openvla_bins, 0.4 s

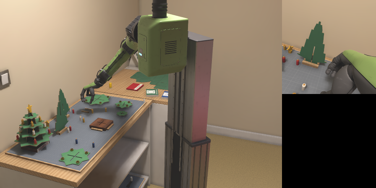R -354 45 2050, -17 97 16, -87 -22 44, 42, tips 15 18 124, 23 75 125, 6 75 125, -10 40 66. Base. Camera 949, -1 -92 -38

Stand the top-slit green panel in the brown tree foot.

128 128 129 128 128 128 113 128 128 128 128 128 128 128 128 128 128 128 128 128 128 155
